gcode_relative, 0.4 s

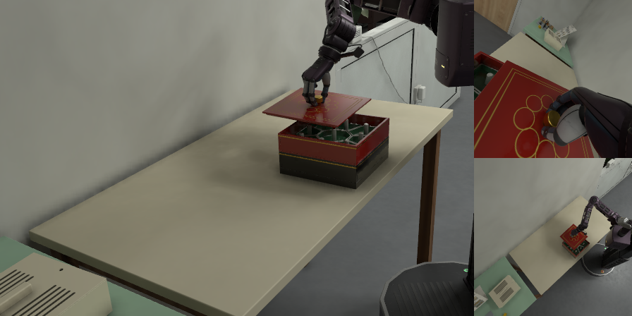R 455 8 177, 0 0 -100, 84 55 0, 16, tips 13 25 104, 20 55 105, 4 52 105, -9 35 48, -18 35 43. Base. Camera 595 1522 673, 6 -92 -40, -100 -3 -8

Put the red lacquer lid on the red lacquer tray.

G91 G1 X-33.0 Y46.0 Z-5.4 A0.0 B-0.1 C0.4 S1.3
